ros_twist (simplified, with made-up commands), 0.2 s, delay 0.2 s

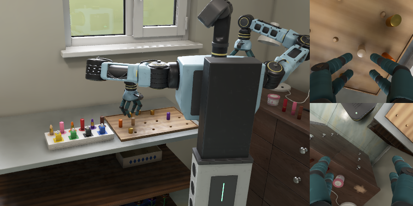R 422 -240 1121, 0 0 -100, 57 82 0, 112, tips 19 -66 131, 19 66 131, -19 66 131, -19 -66 131. L 434 328 852, -1 0 -100, -59 81 0, 32, tips 18 24 131, 19 -24 131, -19 -24 131, -19 24 131. Base. Camera -1201 407 1552, 92 -12 -36, -11 -99 3

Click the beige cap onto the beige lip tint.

right_twist: {linear: {x: 0.000, y: 0.000, z: 0.000}, angular: {x: 0.00, y: 0.00, z: 0.00}}
right_gripper: {position: 0.112}
right_thumb: {thumb_x: 0.000, thumb_y: 0.000, thumb_z: 0.000}
right_index: {index_x: 0.000, index_y: 0.000, index_z: 0.000}
right_middle: {middle_x: 0.000, middle_y: 0.000, middle_z: 0.000}
right_ring: {ring_x: 0.000, ring_y: 0.000, ring_z: 0.000}
left_twist: {linear: {x: 0.005, y: 0.001, z: -0.039}, angular: {x: 0.00, y: 0.00, z: 0.00}}
left_gripper: {position: 0.008}
left_thumb: {thumb_x: 0.000, thumb_y: -0.010, thumb_z: 0.015}
left_index: {index_x: 0.000, index_y: -0.007, index_z: 0.025}
left_middle: {middle_x: 0.000, middle_y: -0.009, middle_z: 0.024}
left_ring: {ring_x: 0.000, ring_y: 0.009, ring_z: 0.025}
cmd_vel: {linear: {x: 0.000, y: 0.000}, angular: {z: 0.00}}
